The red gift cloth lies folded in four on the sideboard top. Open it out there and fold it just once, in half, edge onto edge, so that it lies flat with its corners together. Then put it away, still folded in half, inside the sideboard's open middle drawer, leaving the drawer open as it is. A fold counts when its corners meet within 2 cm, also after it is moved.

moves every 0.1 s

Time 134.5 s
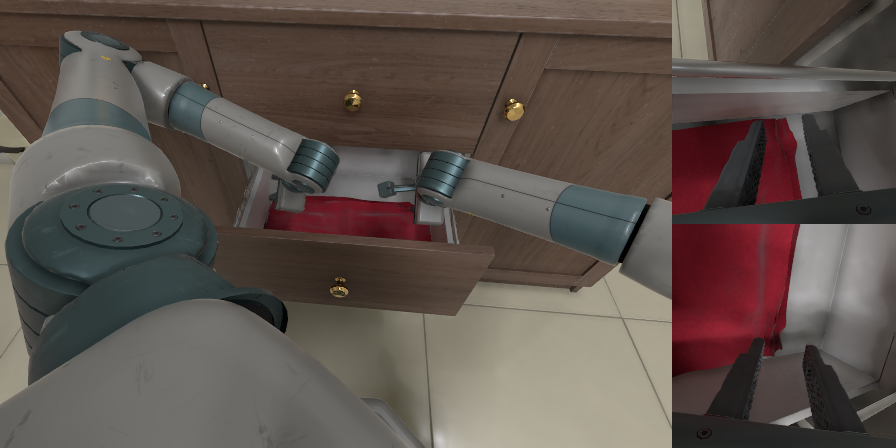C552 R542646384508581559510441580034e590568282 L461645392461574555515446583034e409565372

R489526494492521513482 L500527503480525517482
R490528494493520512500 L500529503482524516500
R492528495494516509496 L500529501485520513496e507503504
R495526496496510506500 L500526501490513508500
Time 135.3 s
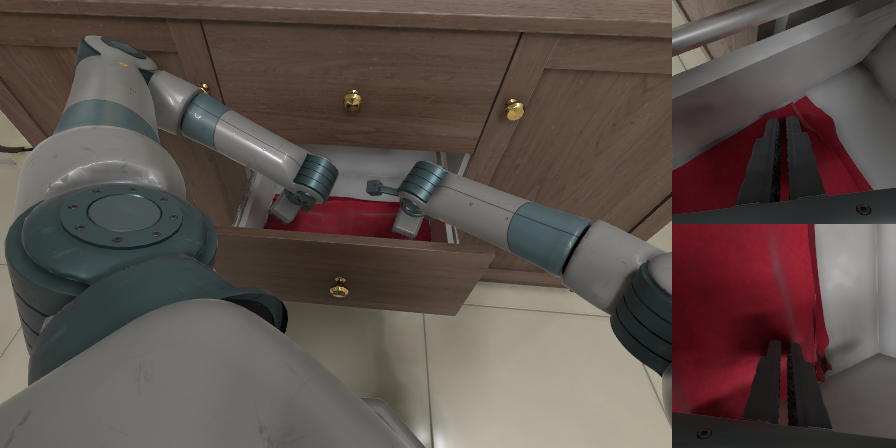C552 R538662382508587548539453579008e582580284 L461661393462579548550474582008e413568374

R499505487495502501500 L500505487494500500500
R498504478491504502500 L498503478490501500500
R497504471488504503500 L497503472487501501500
R498503470487504503500 L497502471487501501500
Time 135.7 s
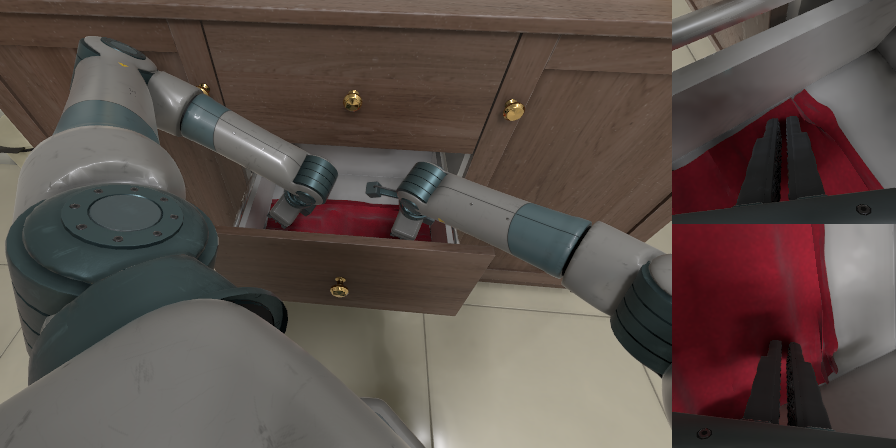C552 R538662379508590543541457581007e582580284 L461662390462582544551479583007e412568374

R498502474489504503505 L498501475488501501505
R499496482492503502500 L498495483
R500489490496502502520 L498488491495500500519
R501482501502500501500 L499481499
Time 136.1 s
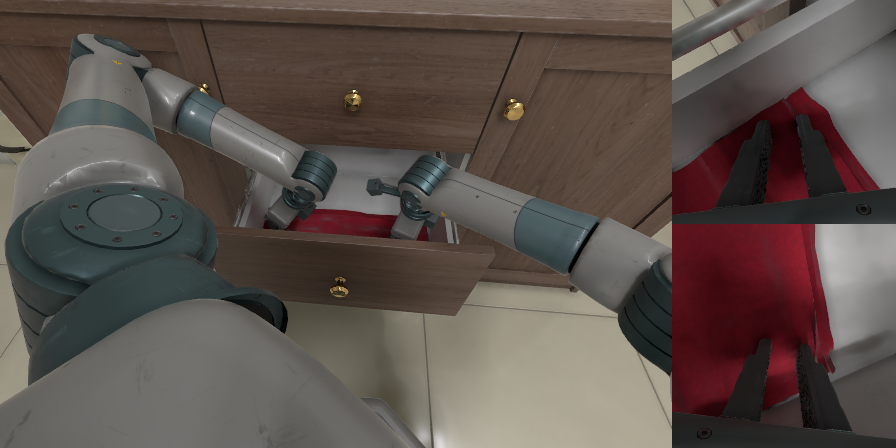C552 R537661371507594533546468583031e583578284 L460661382461586534552490585031e411567373

R503478510507498500519 L499478506498500500519
R504477516511497500500 L499480510498500500500
R503480517512496500500 L499484511498501500500
R502487512509497500500 L499489508
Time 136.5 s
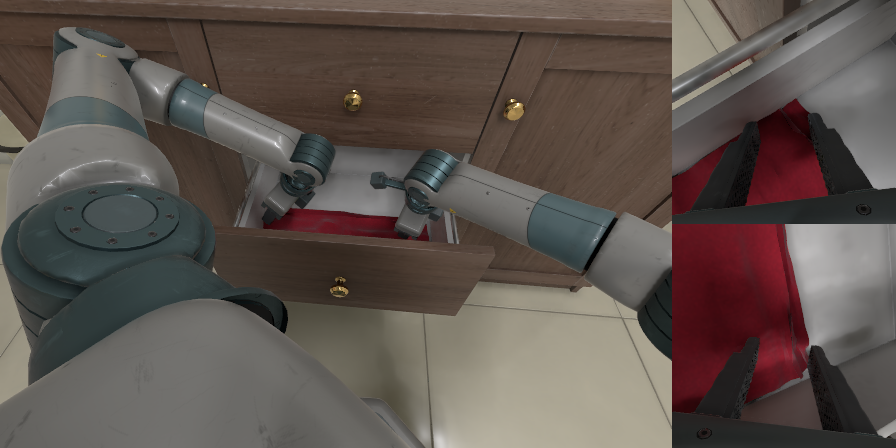C552 R538656374506592539544462581050e587576283 L460656384461586532552492585050e408564372

R501493507 L500493504499501500500
hold
hold
hold
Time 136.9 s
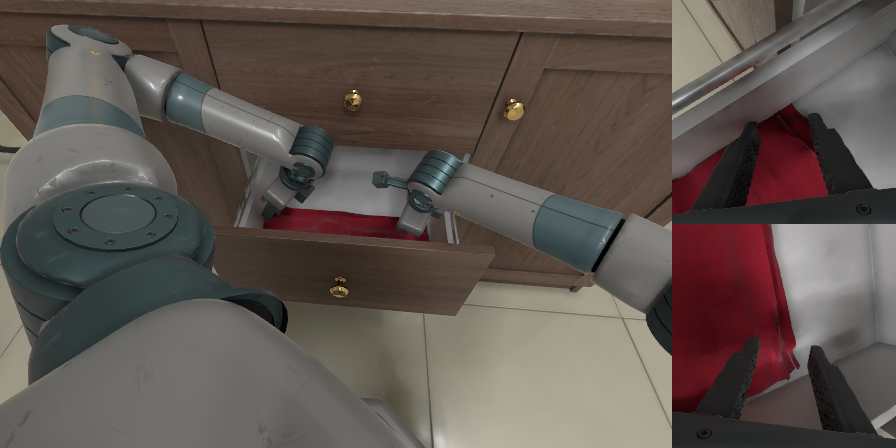C552 R539654377505589545542457580050e588575282 L460654386462587531553493584050e407563371

hold
R497502502499501502488 L500502501503497499490
R494505505497501505476 L500505502505495498480
R491509507496501506500 L500509503506493497500
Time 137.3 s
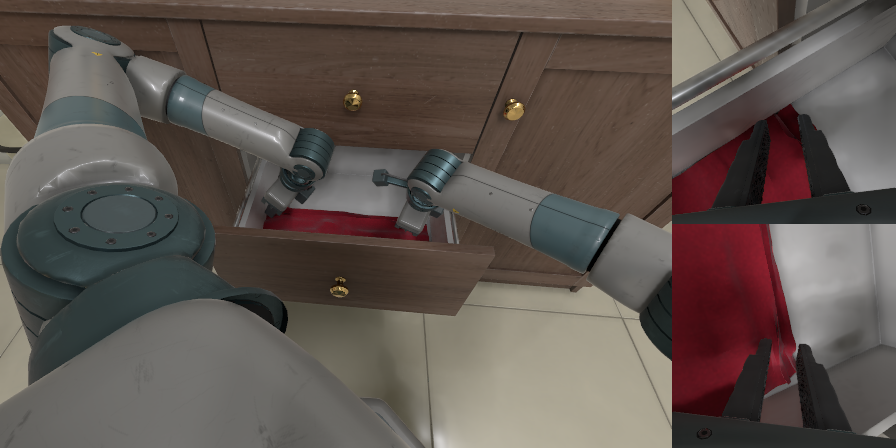C552 R538655378503590543544460580026e587576283 L460655386462586533550490586030e408563372

R491512507496501506500 L500511503506493497500
R493514505 L500513502
R496514503499500502496 L500514502503497499496
R498514502500500501500 L500514501
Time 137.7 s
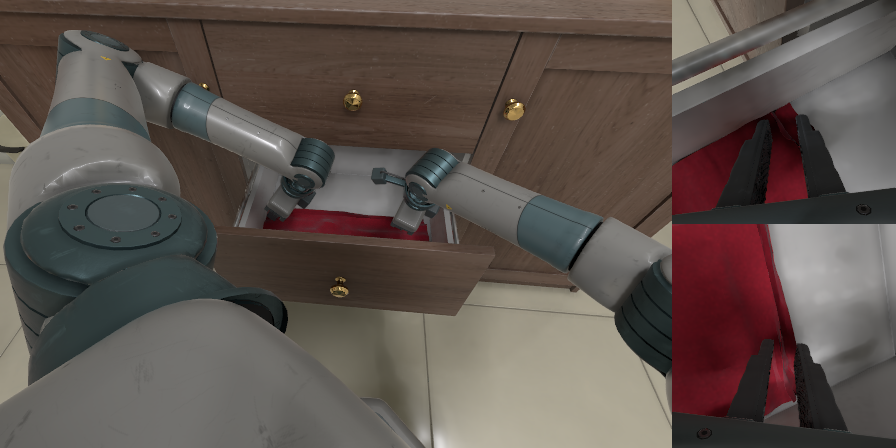C552 R535660380499591541546464581022e583579284 L460660387462586534545485588026e409565372

R501512501500500500497 L500511501501500500496
R500507500 L500507500
R500503499500500500494 L500503499500500500494
R499502498 L499501498
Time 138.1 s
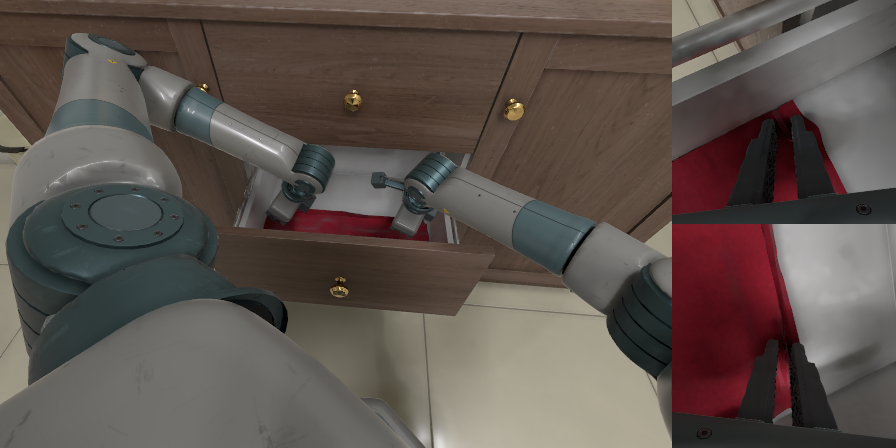C552 R536662380499591541546464581013e582581284 L460662387462586535545485588016e410566373

R499501497501500500496 L499501497500500500492
R498502496 L498501496500500500492
R498501496500500500495 L498500495500500500495
R498502496 L497501495
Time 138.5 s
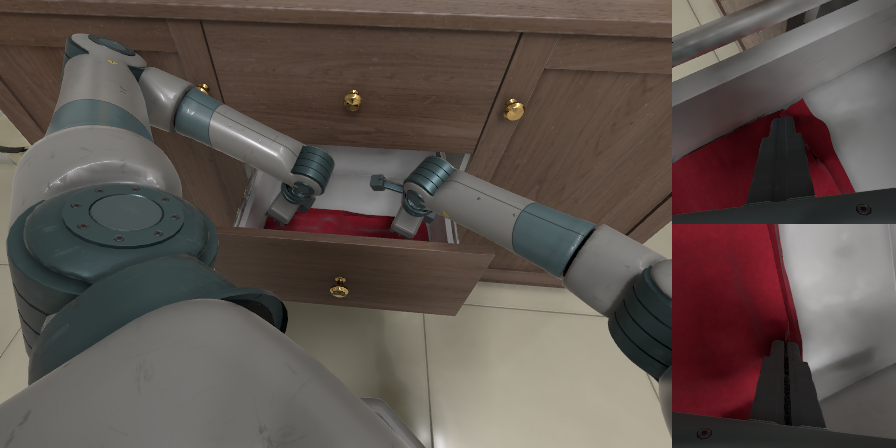C552 R535662379499591541546464581002e582582283 L459662386462586535545485588000e410567373

R498501496 L497500495
R498502496 L498500495
L498501496
R499502497
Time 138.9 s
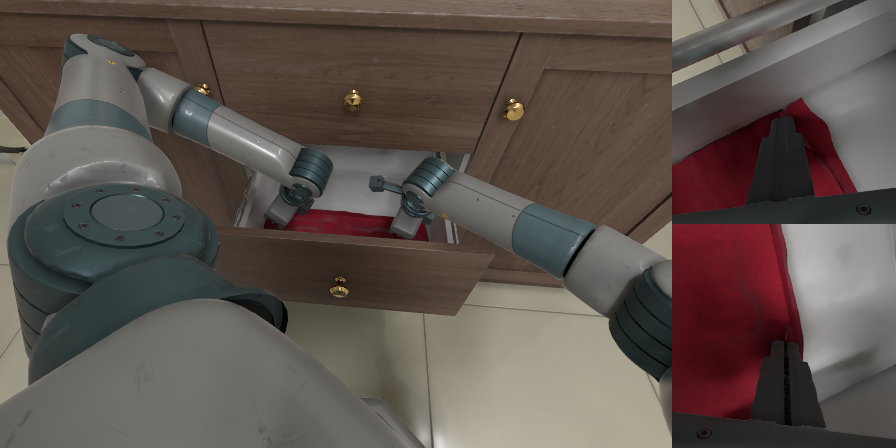C552 R535663379499591541546464581002e583582283 L459662385462585535545484588000e410567372

R499501497 L498500497
R499496496501500500500 L499495497
R499490496 L499489496501500501500
R499480496503500500500 L499479497502500502500
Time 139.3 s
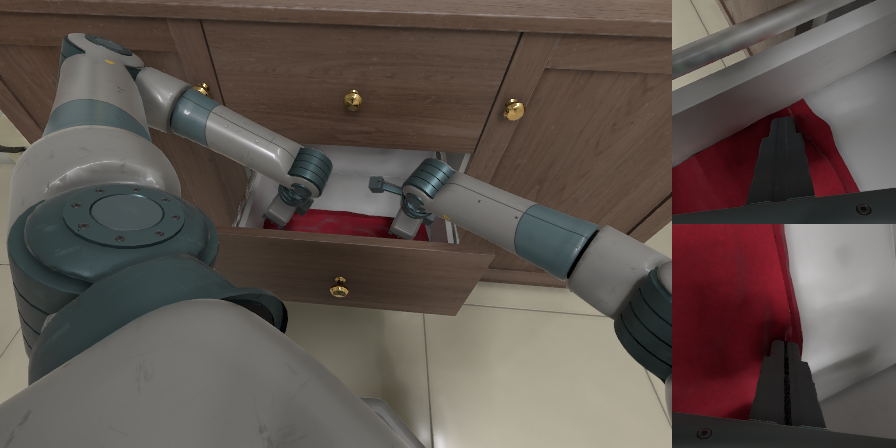C552 R534661378499591542546463581002e584581283 L458661384461585535545485588000e409566372

R499472497504499500500 L500471497503500503500
R500471497504499500500 L500471497503499502500
R500476498503499500500 L500476498503499502500
R500484498 L499484498
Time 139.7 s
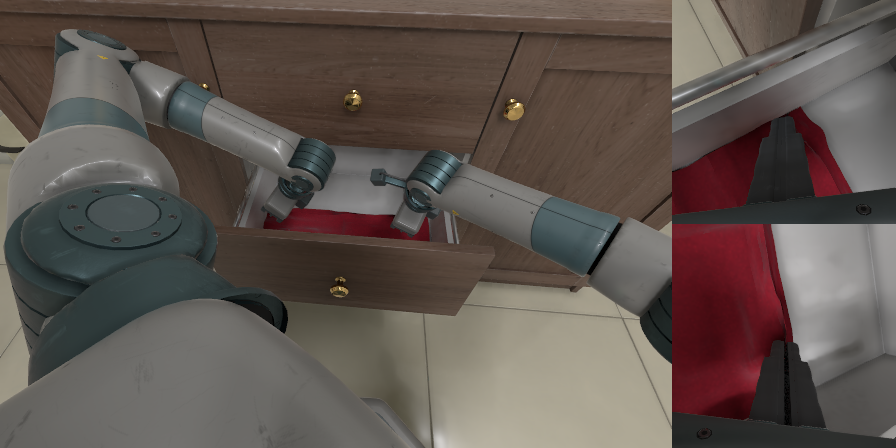C552 R534653377499589545545460580002e587577282 L458653384459583537545483588000e409565372

hold
hold
hold
hold
L504505504496506503522
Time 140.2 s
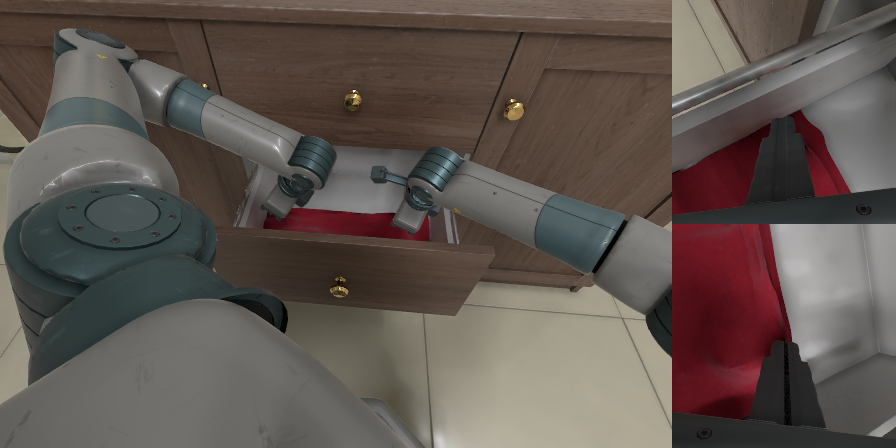C552 R534652377499589545545460580002e588576282 L458652384459583538545483588000e409564372

L508511509492511505540
L510517512490515507537
L509520512490514507504e516504508
L507520508493511505500e514504507
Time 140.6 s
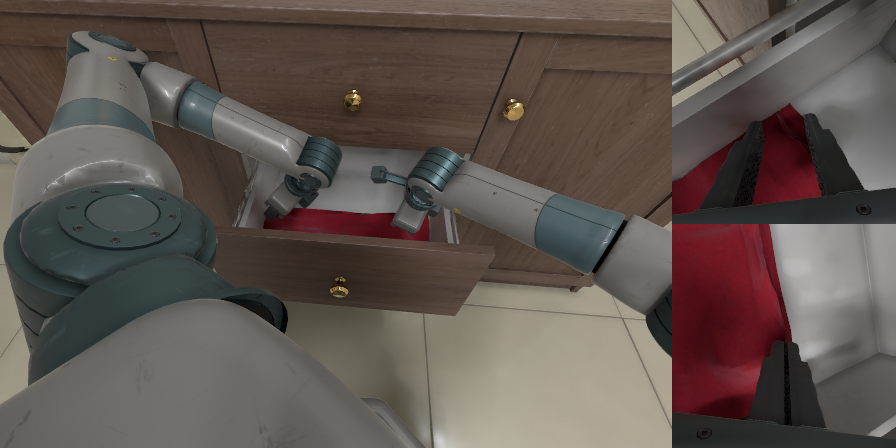C552 R534652377499589545545460580002e588576282 L461656387458584536557494582041e412566373

L503518505e510506504
L502515502e506507502
L500512500e504506501
Le504503501
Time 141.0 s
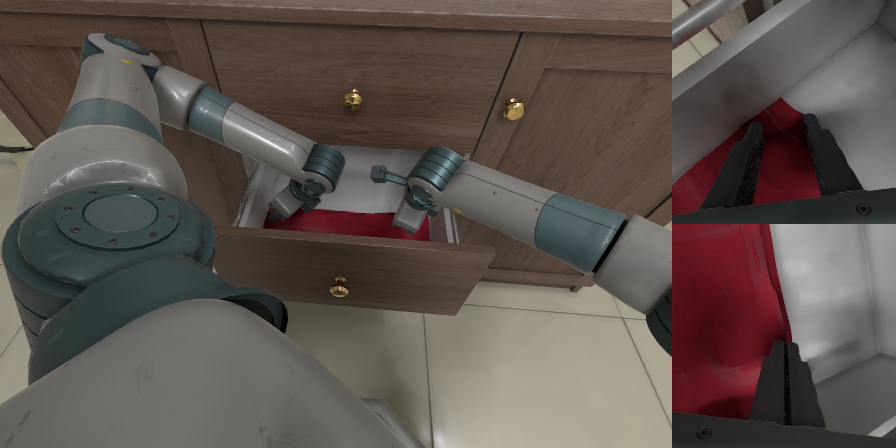C552 R534652377499589545545460580002e588576282 L461662388458584535561498579041e415567375

L500503499500500500497
L500501499500500500508
hold
hold
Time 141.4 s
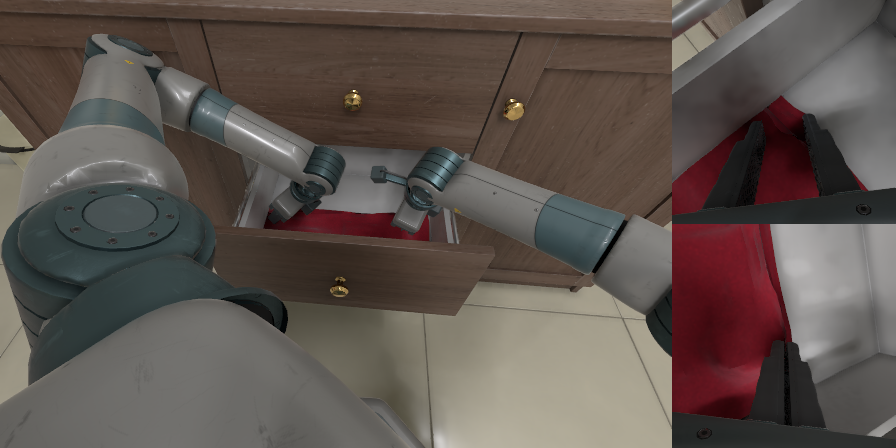C552 R534652377499589545545460580002e588576282 L461662388457583535561498579039e415568375

hold
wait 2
L499501499500500499494
L499500498500500499490
L498500497500500499490
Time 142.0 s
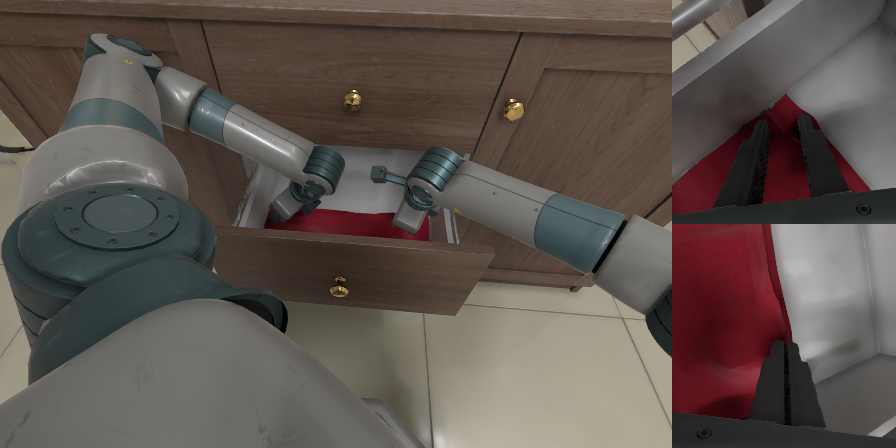C552 R534652377499589545545460580002e588576282 L461662388458584535561499579024e415568375

L497500496500500499490
L496500495500500500492
L496500495500500500491
L496500494
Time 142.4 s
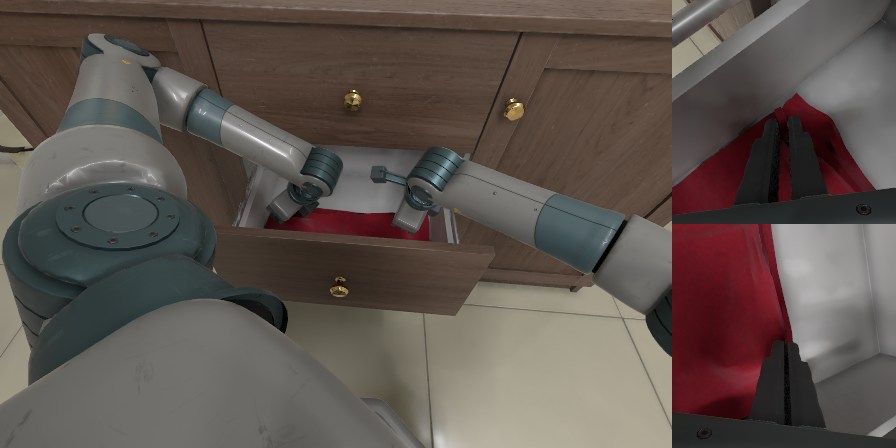C552 R534652377499589545545460580002e588576282 L460662387458584535561498579010e414567375

L495500494501500500495
L495500494500499500495
L495500495
L496500495
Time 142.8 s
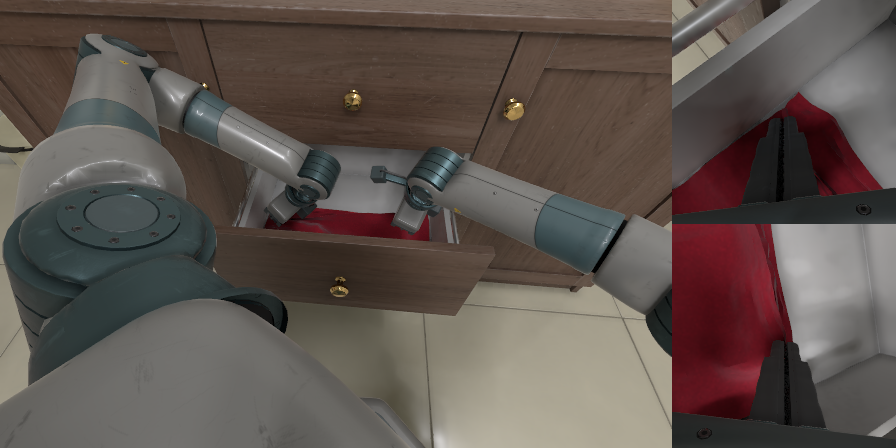C552 R534652377499589545545460580002e588576282 L459662385458584535561498579002e413567374

L497500496500500500500
hold
L498499497
L498495497501499499500
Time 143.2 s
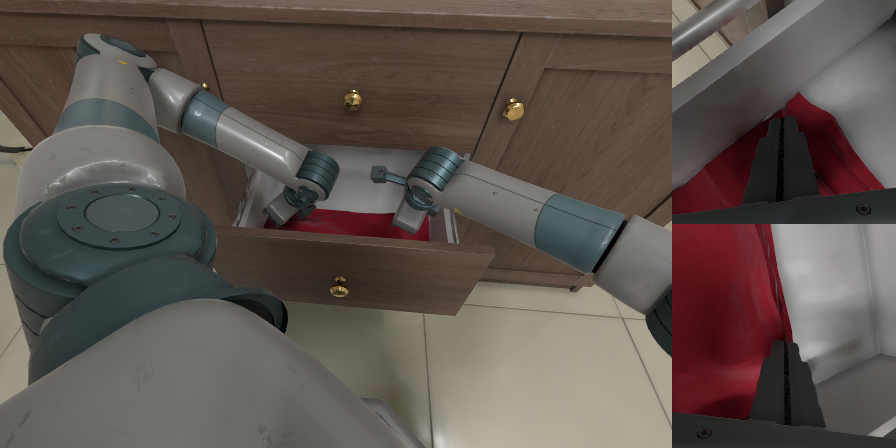C552 R534652377499589545545460580002e588576282 L459662384458584535561498579002e413567374

L498488497502499499500
L499479498503498499500
L501472498504498499500
L501472498504497499500
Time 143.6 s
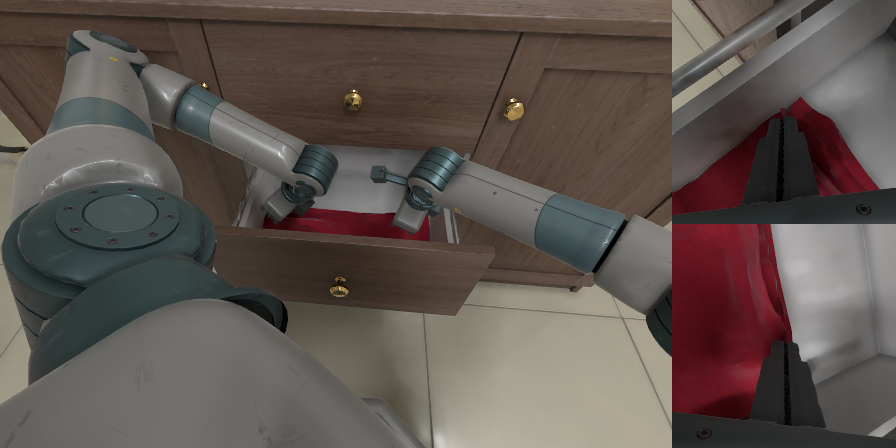C552 R534652377499589545545460580002e588576282 L459656384458583537560495580002e411566373

L501476498503498499500
L500484499502498499500
hold
hold
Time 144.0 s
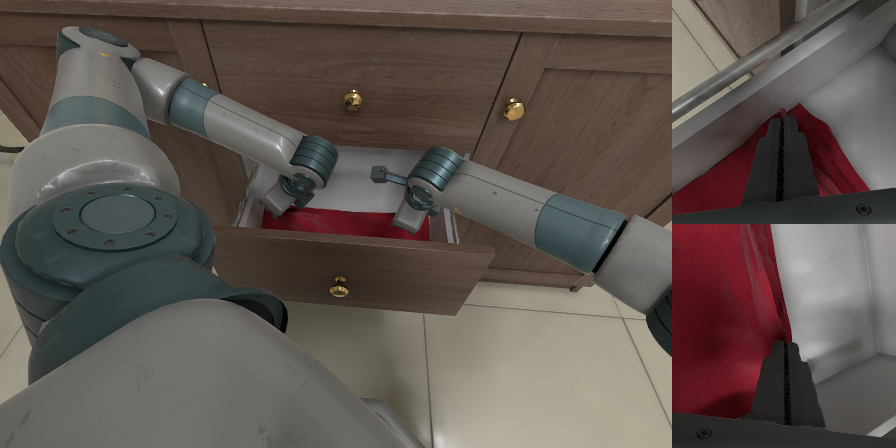C552 R534652377499589545545460580002e588576282 L459652384459583537558492581002e409564372

hold
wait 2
R500503502 L500502504501500499500
R500507506 L501507508502500498500
R500513509501501499500 L500512514503499497500
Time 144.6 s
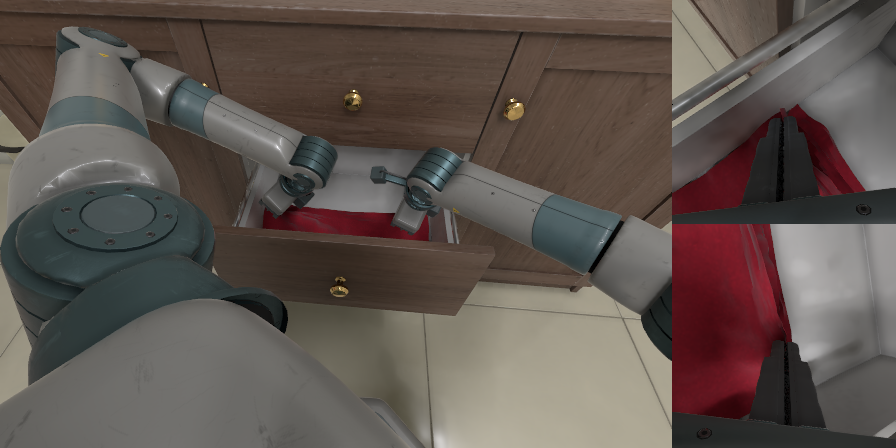C552 R534653378499589545545460580002e587577282 L459653385459583538558491581002e409564372

R500516512 L501516517504499497500
R500515511 L500515516504499497500
R501512509 L501512513504499497500
R500507505500500499500 L501507508
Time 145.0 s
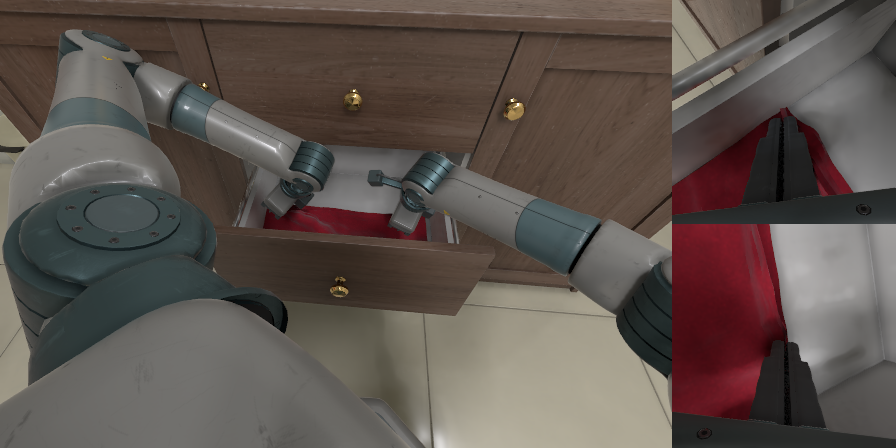C552 R534658381500589546545459579002e583580283 L459658390462583541556486581002e409565372

hold
hold
hold
R500499500
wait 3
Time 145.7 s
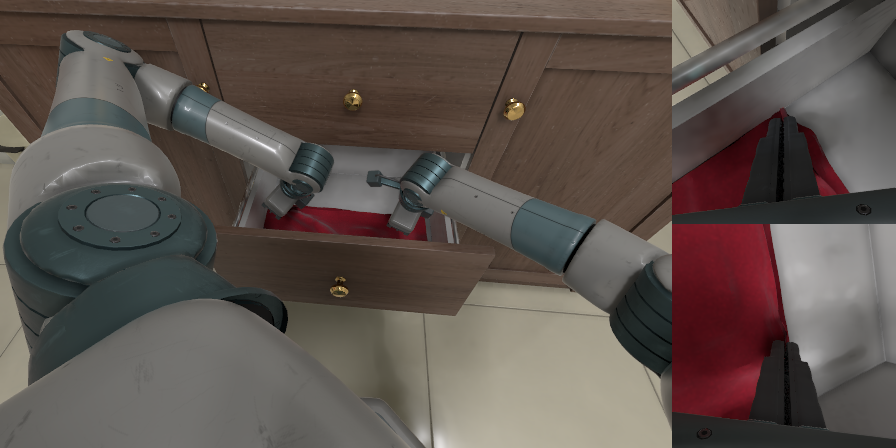C552 R534659382501589545545459579002e582580284 L459658391462583542556485581002e409565372

R500502500501500500500 L500502501502500499500
R500505500 L500505502504499499500
R500508501502500500500 L500507504505499498500
R500507501502499500510 L501507505505498498508
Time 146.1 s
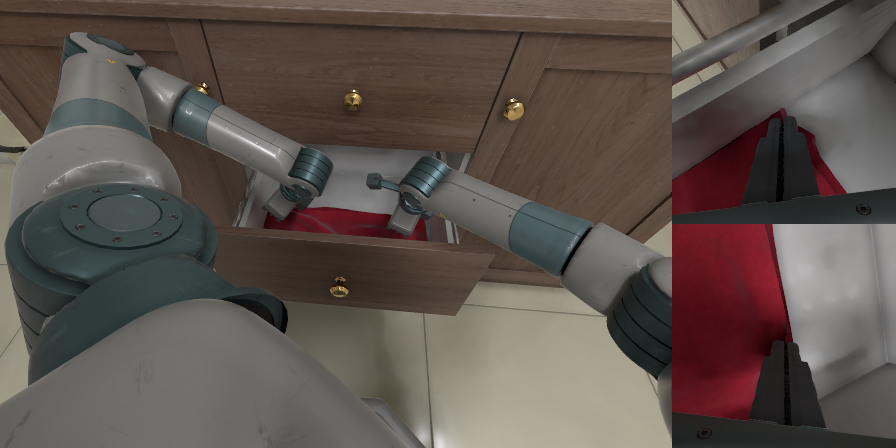C552 R534660382501589546545459579002e582581284 L459660391462582544555482581002e410566372

R500505502501499500508 L502504505
R501501503501500500506 L502502504502499500506
R501498504 L502499504
R502497503500500500504 L503498504500500500500
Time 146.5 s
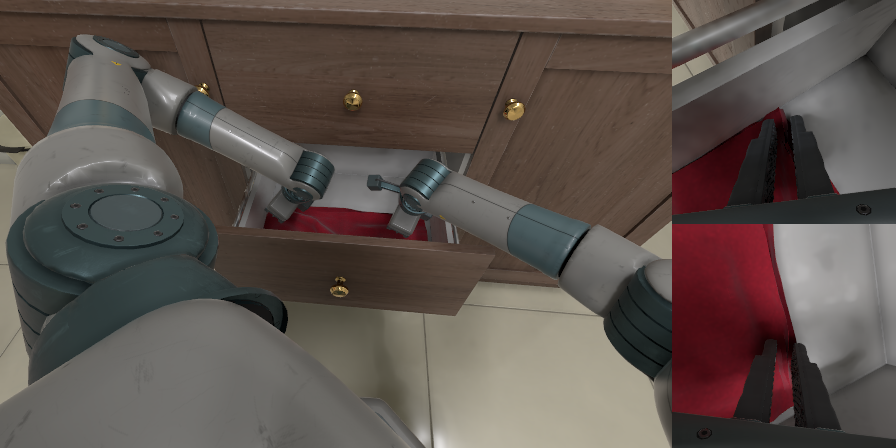C552 R534661384500588547545458579017e581582284 L460661393463581546554479581016e411567373

R502494503 L503494504
R502490502 L502490503500500500504
R501484502 L501484501
R501480500501500500522 L501480500501500500520
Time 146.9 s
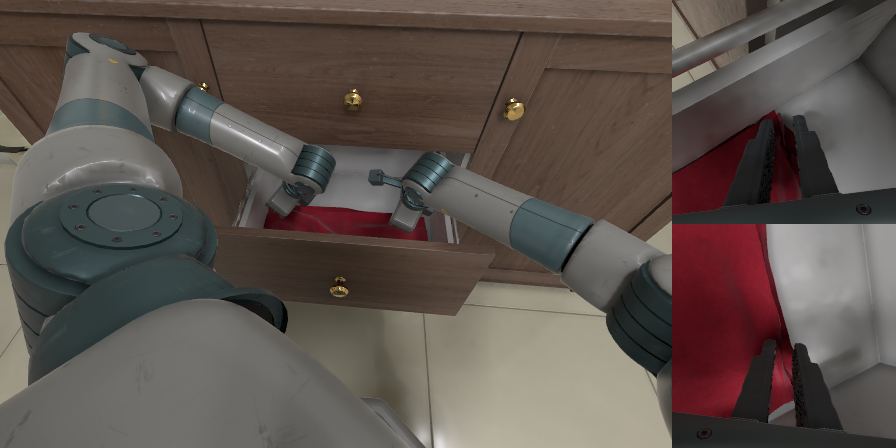C552 R535659384500588547545458579032e581580284 L460658394463581545554479582034e410566373

R503476495502498497500 L500476496503496498500
R506475490503496495520 L499473493506493496520
R508476485504494493500 L499474489508490494500
R509480484504494492500 L499476488509489493500
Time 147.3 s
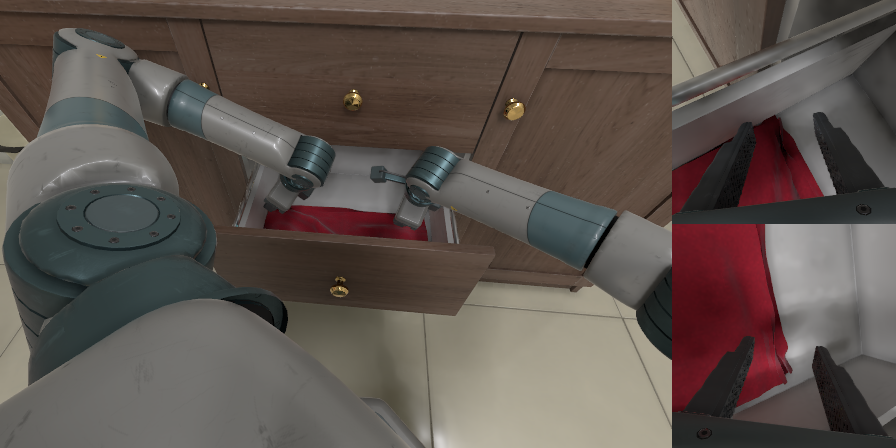C552 R536652382502587549540454579060e586576283 L460651393463580547549474583060e408564372

R506486488 L499484491507491495500
R504492493
hold
L500498499
hold
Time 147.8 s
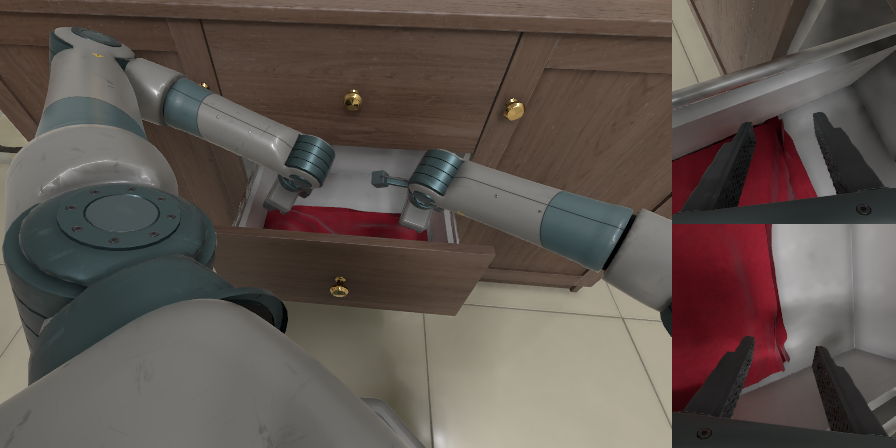C552 R538649379505586552535450579060e590573282 L460648390463579549541467585060e408564372

hold
R500490497500500500505 L501490496498501499505
R500481495500499500509 L501481494495503498509
R499468492499499500500 L501469490492505496500
R499458490499499500504 L502459487489506495504
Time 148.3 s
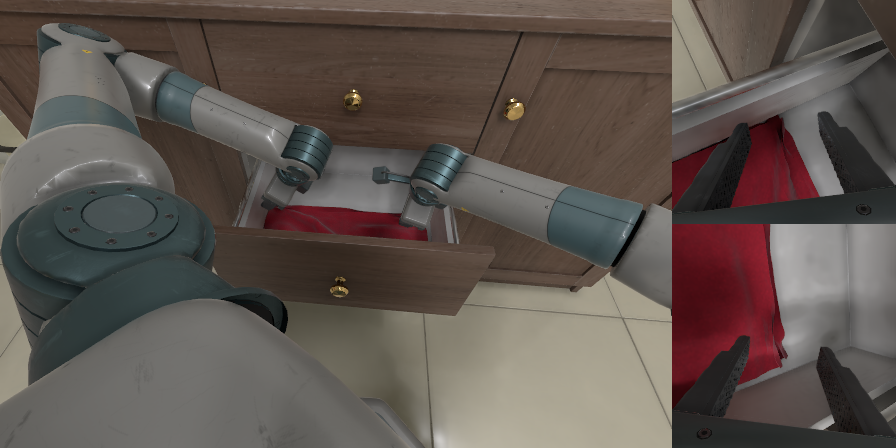C552 R538645378504586551535450580069e591570282 L460643389465582546542469585069e405561370

R499449487498499500500 L502451484487507495500
R498444485498499500505e511460498 L503444482485508494505
R498439484498499500500 L503440481484508494500
R498437484498499500504 L503438480483509493504
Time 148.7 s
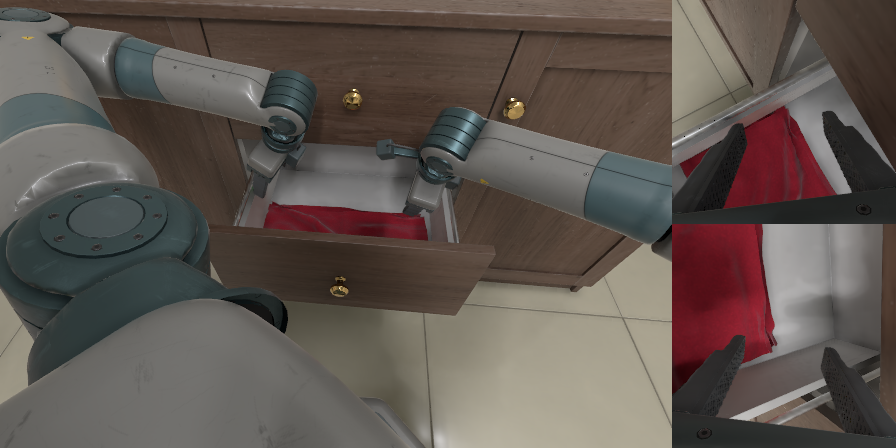C552 R537627374504587550534452581078e595558281 L461627384474590536548480586078e395554364

R498437484498499500500 L503439480483509493500
R498440485498499500504 L503441480483509493504
R498446486498498500500 L503447482485508494500
R499453488498499500504 L502453484487506495504
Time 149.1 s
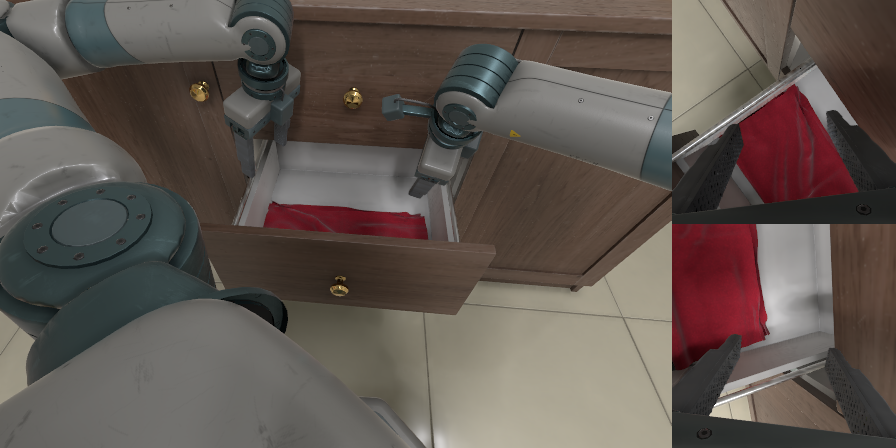C552 R537608370503588548533453582086e597545279 L462608378484596521555491583086e389550359

R499464490 L501464488490505496500
R499473492 L501474491493503497500
L500485495496502499500
L500492497
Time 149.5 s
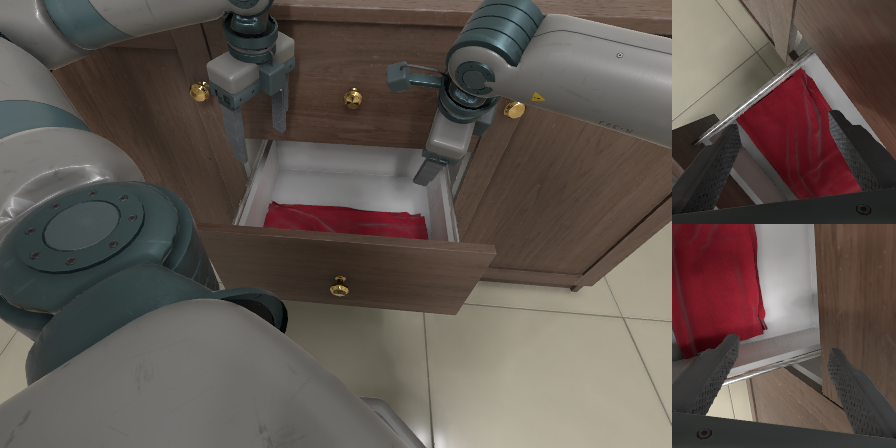C552 R537599367503588547532455583090e598539278 L463599375488598513558497581090e388550358

R500497499
R500498499500499500500 L500498499
hold
hold
